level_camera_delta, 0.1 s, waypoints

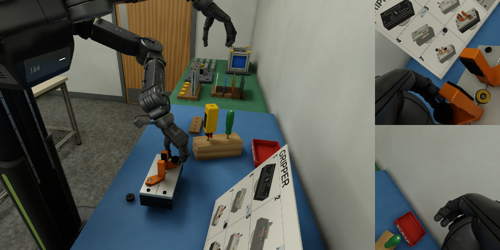R 97 130 727, 1 100 -1, 99 -1 13, 58, tips 12 4 105, 18 74 106, 3 75 106, -11 75 102, -23 77 91. L -28 460 555, -1 100 0, -83 -1 55, 30, tips 13 -18 104, 20 -60 106, 5 -61 105, -8 -34 54, -18 -33 48. Base. Camera 570, 1 51 86, 100 -3 0

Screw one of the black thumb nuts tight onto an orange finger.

R500500500500499500501t500500500i500500500m500500500r500500500l500498500 L500499499500479499490t500495500i500506500m499506500r500500500l500500502 B500500500
